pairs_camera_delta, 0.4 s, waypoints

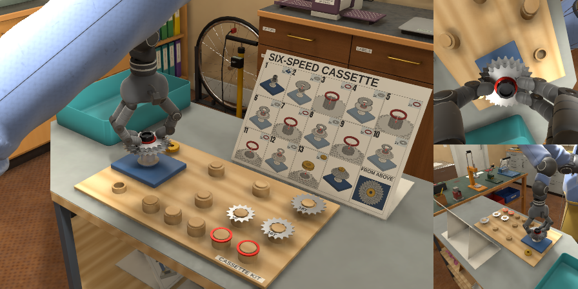R -169 -14 1234, -2 85 52, -92 18 -35, 39, tips 0 -32 159, 15 29 160, -15 29 160. Base. Camera 691, 1 -87 -49

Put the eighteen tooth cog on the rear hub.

position x=+2 y=-3 z=-3 grip=+3 thumb thumb_x=+0 thumb_y=-1 thumb_z=+0 index index_x=+0 index_y=+3 index_z=+0 middle middle_x=+0 middle_y=+2 middle_z=+0 | base forward=+0 left=+0 turn_left=+0.0
